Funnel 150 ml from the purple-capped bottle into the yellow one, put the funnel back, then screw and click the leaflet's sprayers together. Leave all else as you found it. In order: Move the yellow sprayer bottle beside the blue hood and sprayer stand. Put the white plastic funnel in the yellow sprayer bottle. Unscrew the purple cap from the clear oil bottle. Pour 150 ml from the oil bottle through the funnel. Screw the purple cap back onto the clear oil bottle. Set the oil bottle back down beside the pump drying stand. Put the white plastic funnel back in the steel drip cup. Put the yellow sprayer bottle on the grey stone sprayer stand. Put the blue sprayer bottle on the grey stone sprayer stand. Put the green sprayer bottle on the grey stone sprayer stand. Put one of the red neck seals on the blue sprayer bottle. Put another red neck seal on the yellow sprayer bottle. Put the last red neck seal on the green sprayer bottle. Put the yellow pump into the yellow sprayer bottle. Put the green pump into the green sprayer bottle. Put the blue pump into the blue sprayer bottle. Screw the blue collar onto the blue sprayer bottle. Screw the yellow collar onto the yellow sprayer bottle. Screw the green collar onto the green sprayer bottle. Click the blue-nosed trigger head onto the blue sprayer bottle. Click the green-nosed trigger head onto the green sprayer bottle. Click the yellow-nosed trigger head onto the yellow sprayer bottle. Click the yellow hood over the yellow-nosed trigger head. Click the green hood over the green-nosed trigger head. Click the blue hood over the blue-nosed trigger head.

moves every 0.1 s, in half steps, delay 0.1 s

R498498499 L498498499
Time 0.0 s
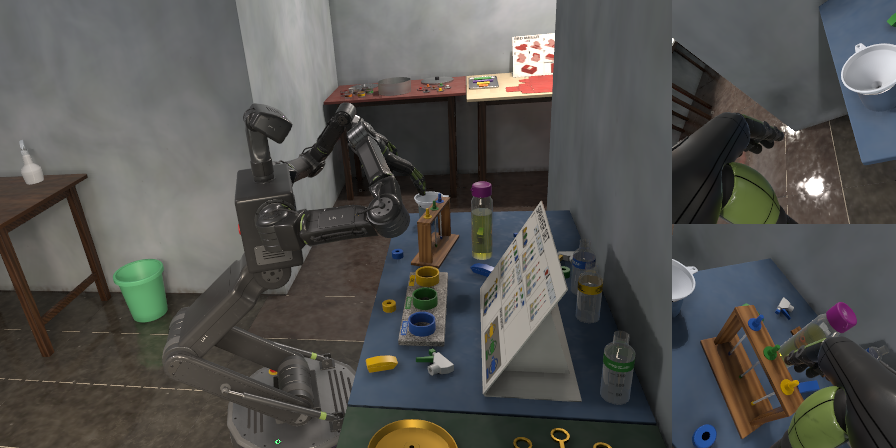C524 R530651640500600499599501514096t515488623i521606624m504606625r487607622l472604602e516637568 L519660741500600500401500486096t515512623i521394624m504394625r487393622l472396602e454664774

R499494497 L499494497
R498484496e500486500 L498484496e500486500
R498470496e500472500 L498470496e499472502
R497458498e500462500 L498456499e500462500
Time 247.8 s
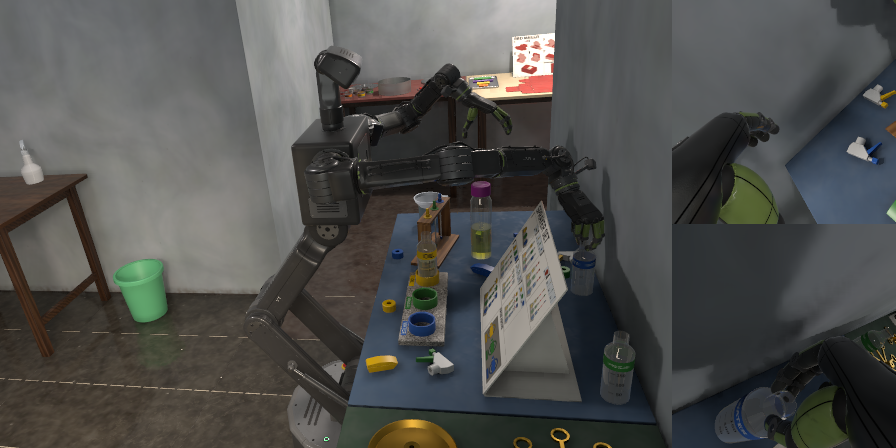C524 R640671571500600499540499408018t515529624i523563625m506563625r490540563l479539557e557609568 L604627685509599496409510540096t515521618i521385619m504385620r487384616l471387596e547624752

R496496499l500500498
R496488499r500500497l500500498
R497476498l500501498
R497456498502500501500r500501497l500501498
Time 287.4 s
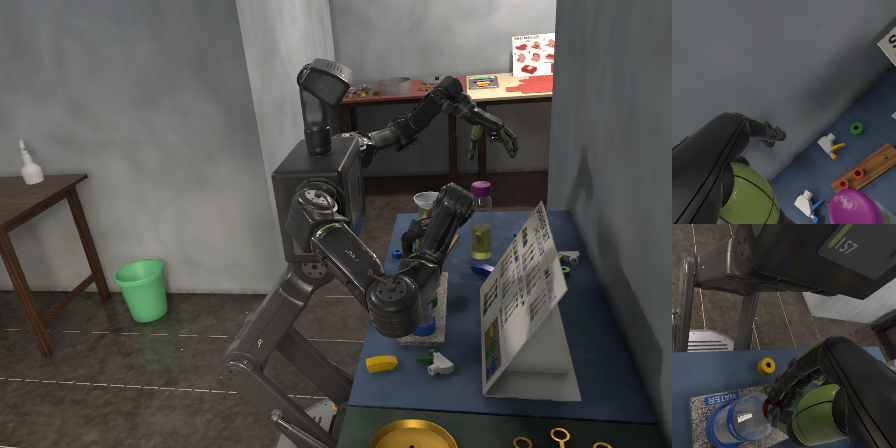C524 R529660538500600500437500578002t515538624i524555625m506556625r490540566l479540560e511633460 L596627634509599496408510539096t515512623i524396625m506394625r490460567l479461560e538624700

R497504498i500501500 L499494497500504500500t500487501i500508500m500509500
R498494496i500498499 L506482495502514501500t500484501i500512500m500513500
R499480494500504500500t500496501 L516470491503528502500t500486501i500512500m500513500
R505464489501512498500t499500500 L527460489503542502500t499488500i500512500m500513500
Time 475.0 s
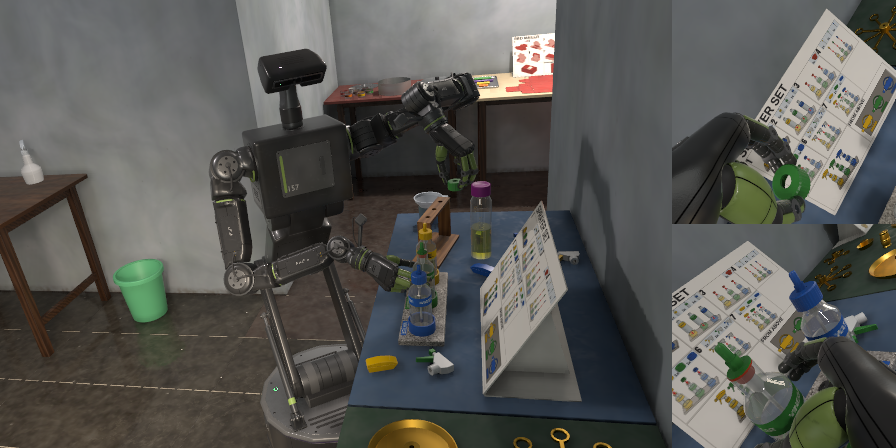C524 R535678567593533514515500401074t515502625i524591625m507591625r490540566l478539560e413683590 L556621571501600501425500566028t515476624i524434625m506432625r490458556l478458551e577582652

L420586482499492502500
L434576486499492502500
L451554490500494500500
L472530495e485502473
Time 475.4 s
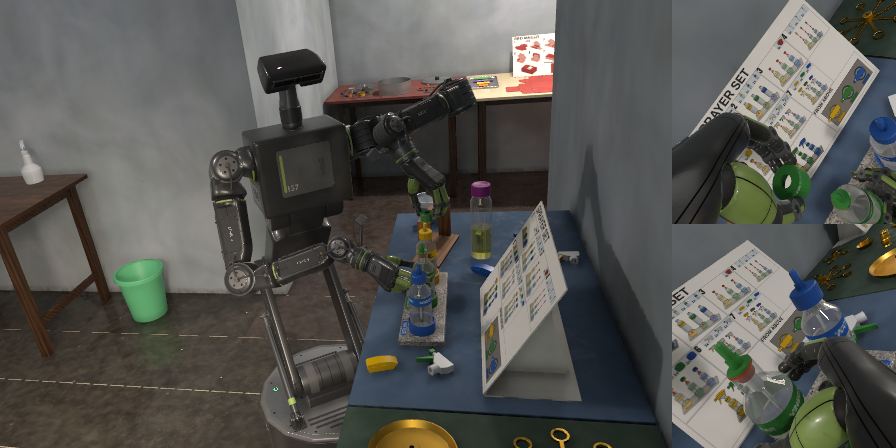C524 R535678567593533514515500401074t515502625i524591625m507591625r490540566l478539560e413683590 L539639567500600501421500561028t515476624i524434625m506432625r490458556l478458551e572584637

L487510501
hold
hold
hold
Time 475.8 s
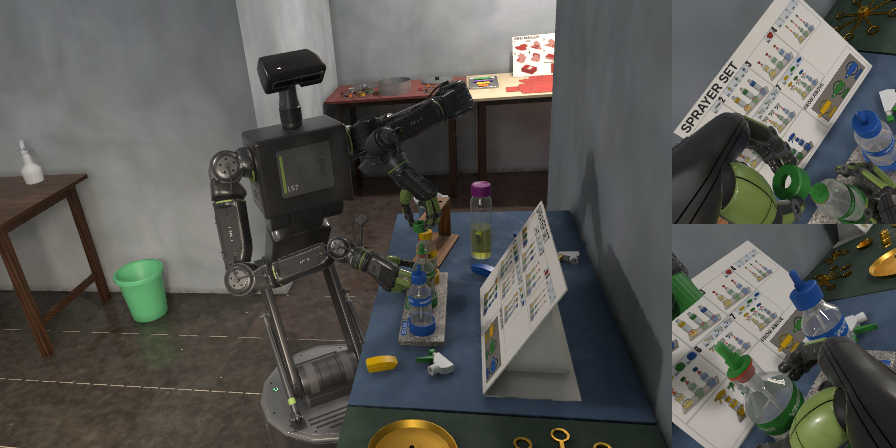C524 R535678567593533514515500401074t515502625i524591625m507591625r490540566l478539560e413684590 L535643566500600501420500560028t515476624i524434625m506432625r490458556l478458551e570584633

L497498501
hold
R496498499 L496498499
hold
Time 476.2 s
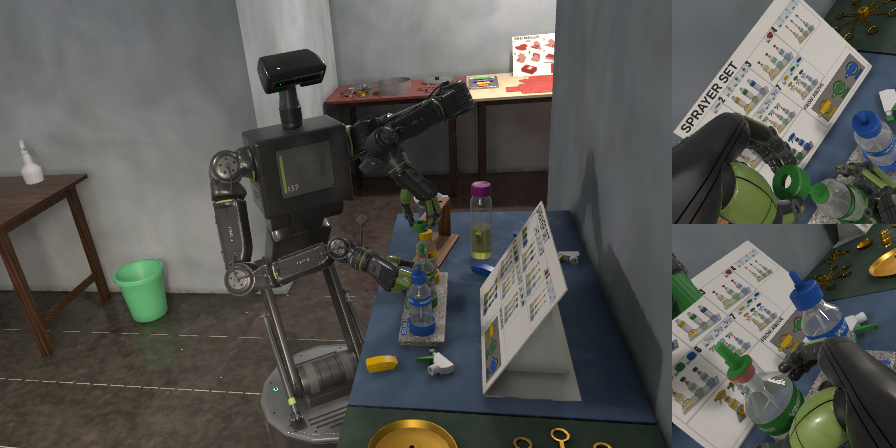C524 R535678567593533514515500401074t515502625i524591625m507591625r490540566l478539560e413684590 L535643566500600501420500560028t515476624i524434625m506432625r490458556l478458551e570584633

hold
Lt503478494i498510498r499499500
R497498501
Rt500504500i500494500m500494500 L497500501t503474492i498512497m500513495
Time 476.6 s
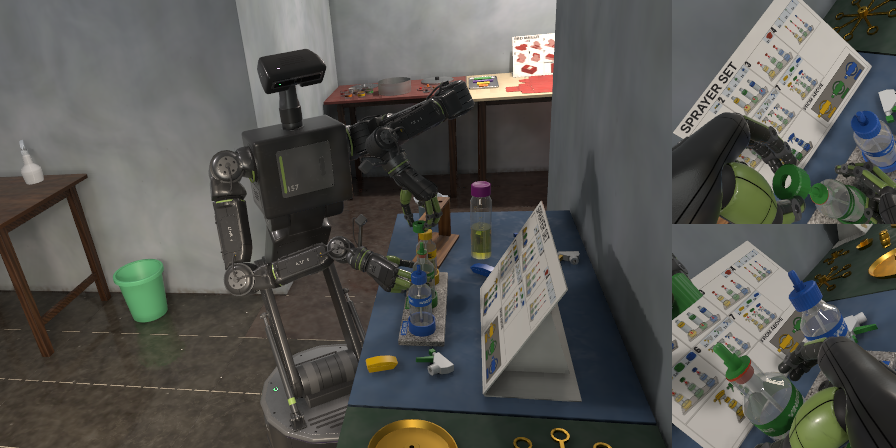C524 R535678567593533514515500401074t515502625i524591625m507591625r490540566l478539560e413684590 L535643566500600501420500560028t515475624i524433625m506432625r490457556l478458551e570584633

Rt500510500i500488500m500488500 L497506501t503467488i498516495m499516494
R498496499t500510500i500488500m500488500 L498512503
Rt500510500i500489500m500489500 L498518503t503468488
Rt500509500i500495500m500495500 L499522502499498502500
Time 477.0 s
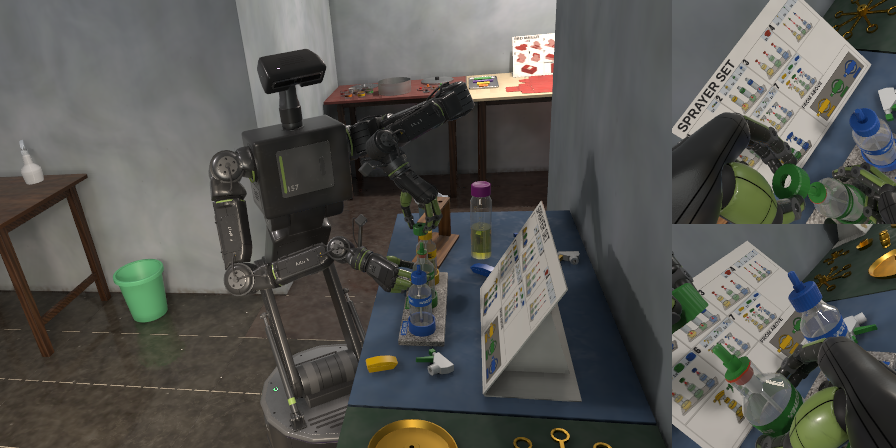C524 R535678566593533514515500401053t515511625i524579626m507580625r490540566l478539560e413683590 L535645566500600501420500560027t515475624i524433626m505432625r489457556l478458551e570585633

Rt500499500i500499500m499500500 L499522502t503471489i498515495
Rt500512498i499494499m499495498r500500499l501500499 L499522502t503473490i498514495m500515494
Rt501525495i498487498m499488497r500500497l501500497 L497520501t503474492i498513496m501514495
Rt503535491i498483496m500484495 L497516501t502475492
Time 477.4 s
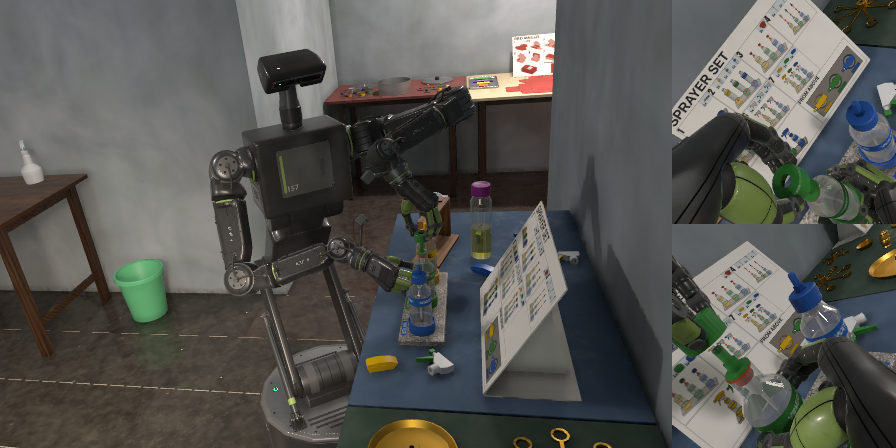C524 R535678566593533514515500401048t515514625i524577625m506577625r490540565l479539559e413683590 L536650566499600501420499560027t515475624i524433625m505432625r489457556l478458551e571587632

Rr500500497l501500497
Rt503535490i498479495m500481494r500500497l501500497 Li498512497m499513495
Rm500481495 Lt502476492
Rt502533491i499481496m500482495r500500497l500500498
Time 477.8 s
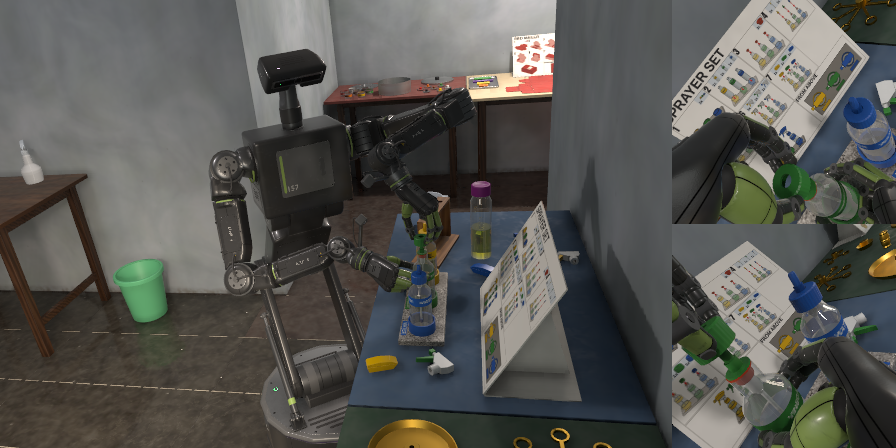C524 R535678567593533514515500401046t515515624i523576625m506576625r490540561l479539555e413683590 L535652566499600501420499560027t515475624i524433625m506432625r489457556l478458551e571589631

Rt502530493i499483497m500484496l500500498 Li498512496
Rt501527495i499485498m499487497r500501497 Lt503475492i498513496
Rt501521496i498488498m499489498l500501498 L499500502
Rt501518497i498490498m499491498 L499504502t503473491m500514494
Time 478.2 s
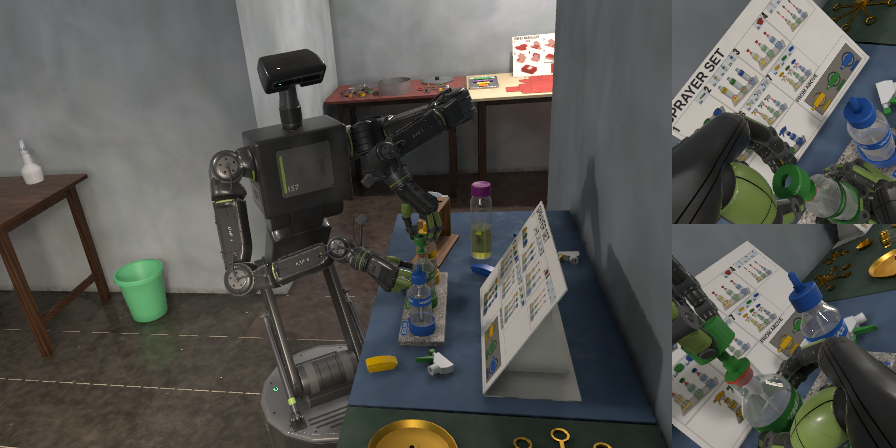C524 R535678567593533514515500401047t515514625i524576626m506576625r491540558l479539553e413683590 L536652566499600501420499560027t515475624i524433625m506432625r489457556l478458551e571588631

Rt501515498i499492498m500492498r499501499 L498508503
Rl500501499 L496508502
Rt501521496i499489498m500490497r499501499 L497508501i498514496
Rt502528495i498486498m500487497r500501499l500501499 L497510501
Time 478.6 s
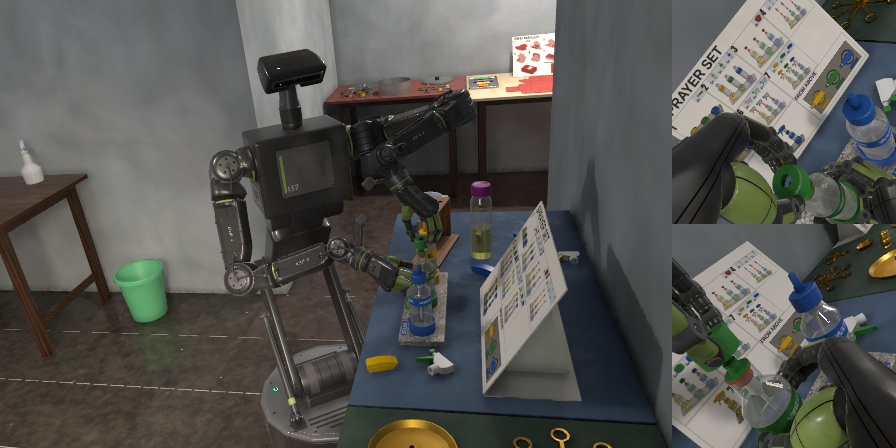C524 R535678566593533514515500401047t515513624i524576625m506576625r490541557l478541551e413683590 L536654566499600501420499560027t515475624i524433625m506432625r489457556l478458551e571589631

Rt502531493i498485497m500486496r500502499 L497510501
Rt502532493i498484497l500501500 L497508501
Rt502531493 L496508502e496500495
Rt502529494i499485497 L498510503e497496498
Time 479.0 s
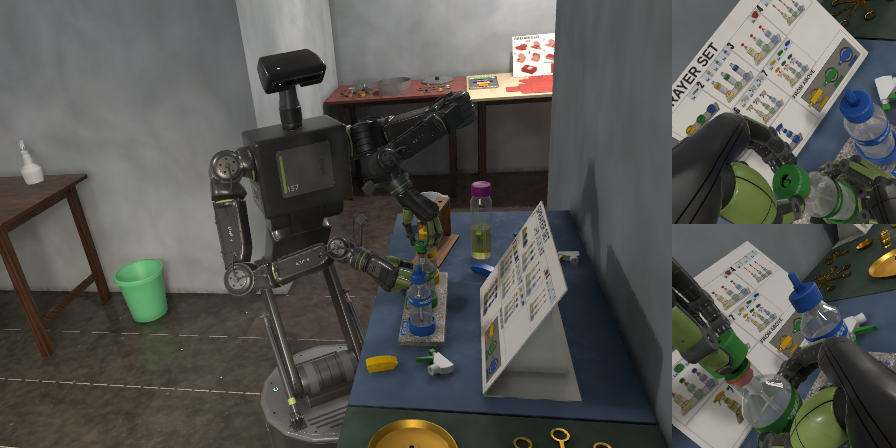C524 R535678567593533514515500401047t515514624i524575625m507576625r490543556l478542551e413683590 L536657566499600501420499559027t515475624i524433625m506432625r489457556l478458551e571591630

L499510502e499502497
Rt502526495i499487497m499488497 L497508501
Rt502525495 L497508501
Rt502523496i498489498m499489498 L497510501
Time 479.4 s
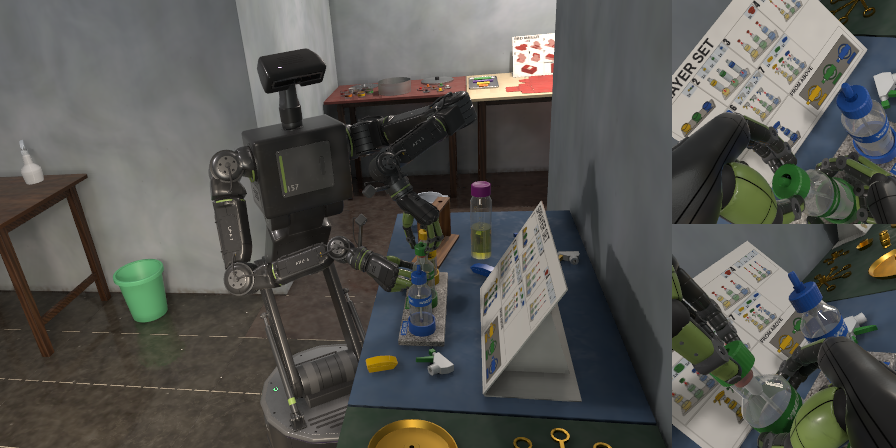C524 R535678567593533514515500401047t515514624i524575625m506575625r490543556l478542551e413683590 L536659566499600501420499559027t515475624i524433625m506432625r489457556l478458551e571591630

L499496502
hold
L499498502
Rt502522496m500489497
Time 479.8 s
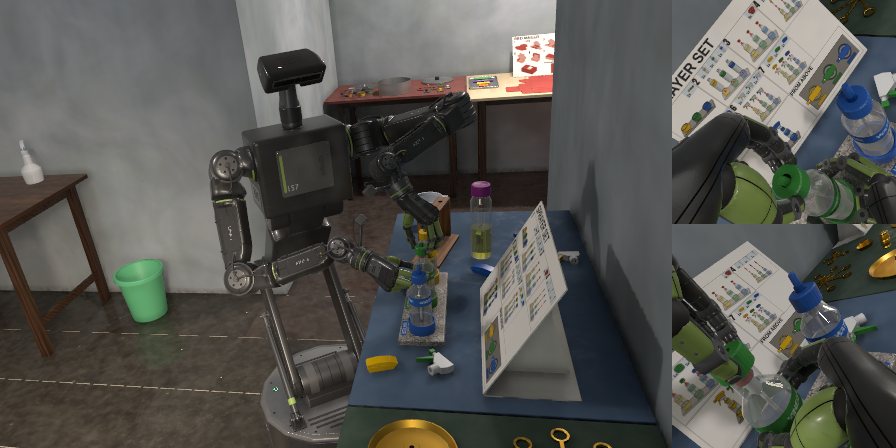C524 R535678566593533514515500401047t515514624i524576625m506576625r490543556l478542551e413683590 L536659566499600501420499559027t515475624i524433625m506432625r489457556l478458551e571591630

hold
hold
Rt501524496i499488498 L497496501501506498500
L497498501501518498500
L499500502500534500500
